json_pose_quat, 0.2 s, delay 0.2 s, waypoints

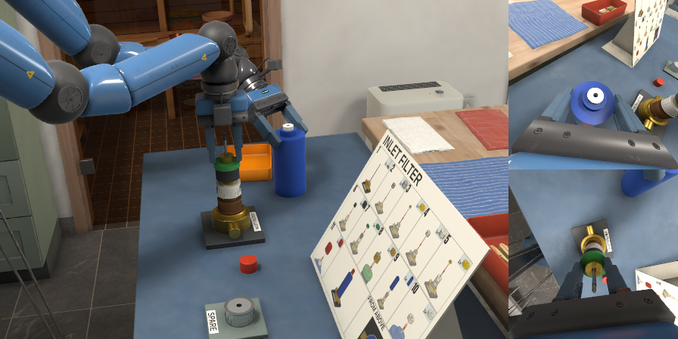R 525 138 170, 0 0 -100, 100 1 0, 40. L 666 290 136, 49 -62 -61, -79 -62 0, 72. Base. Camera 527 -1035 695, 4 90 -43, 100 -7 -5
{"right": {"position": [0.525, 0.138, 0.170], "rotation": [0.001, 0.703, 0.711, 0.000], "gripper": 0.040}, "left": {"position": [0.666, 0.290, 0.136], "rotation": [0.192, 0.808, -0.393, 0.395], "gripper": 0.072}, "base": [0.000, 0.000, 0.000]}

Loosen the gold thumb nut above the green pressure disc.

{"right": {"position": [0.527, 0.138, 0.170], "rotation": [0.001, 0.701, 0.713, -0.001], "gripper": 0.000}, "left": {"position": [0.665, 0.290, 0.131], "rotation": [0.191, 0.808, -0.394, 0.394], "gripper": 0.067}}
